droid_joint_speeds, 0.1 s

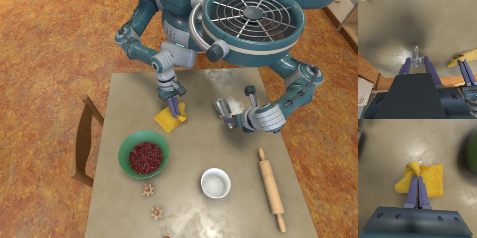R joints 71 -7 -77 87 -115 86 14, 292 141 600, 9 30 -95, 97 -26 0, 3. L joints -15 80 24 104 112 -111 74, 192 331 647, -27 -41 -87, 83 -56 0, 36. Torso joints 223. Camera 580 422 1249, -37 -34 -86, -67 74 0

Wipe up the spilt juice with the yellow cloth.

[-0.01, 0.17, 0.02, 0.17, 0.03, 0.02, -0.01, 1.00, 0.00, 0.01, -0.01, -0.01, 0.01, 0.01, -0.01, 0.55, 0.000]
